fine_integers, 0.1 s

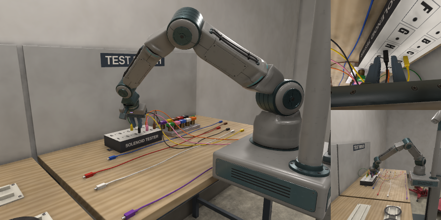R 615 168 103, 31 -44 -84, 83 55 2, 20. Base. Camera -201 786 377, 70 -69 -20, -70 -71 -1
61539,16820,10289,12431,22986,-3383,1980,0,0,0

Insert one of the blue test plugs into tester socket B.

60545,18201,13240,13946,23502,-2314,1980,6,0,-2
